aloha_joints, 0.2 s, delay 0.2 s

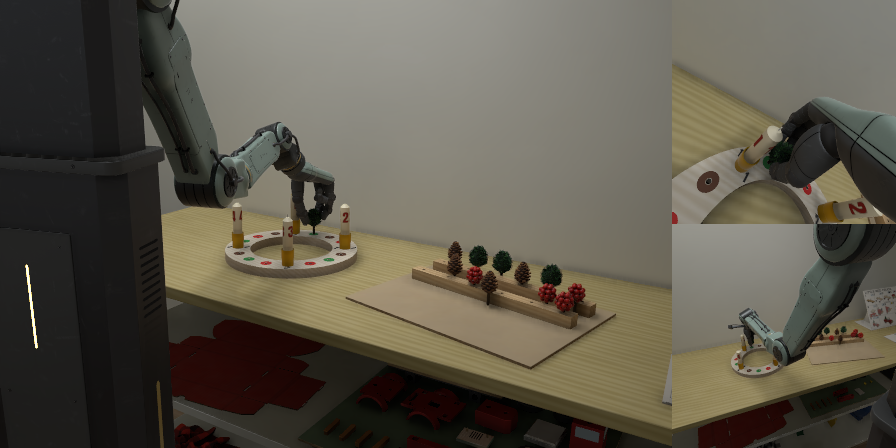R joints 1 26 75 -21 -62 31, 779 -59 73, 12 -5 -99, 87 -47 13, 34, tips 20 28 149, 30 82 150, 8 81 150, -14 52 68. Torso joints 647. Base. Camera -813 -559 506, 93 26 -26, 27 -96 1
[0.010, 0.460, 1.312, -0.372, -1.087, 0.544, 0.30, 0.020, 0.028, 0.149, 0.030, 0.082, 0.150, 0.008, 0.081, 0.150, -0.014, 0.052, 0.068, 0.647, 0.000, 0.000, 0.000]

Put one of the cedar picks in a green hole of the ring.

[0.010, 0.457, 1.286, -0.377, -1.060, 0.556, 0.17, 0.019, 0.036, 0.148, 0.030, 0.079, 0.149, 0.008, 0.077, 0.149, -0.014, 0.052, 0.068, 0.647, 0.000, 0.000, 0.000]
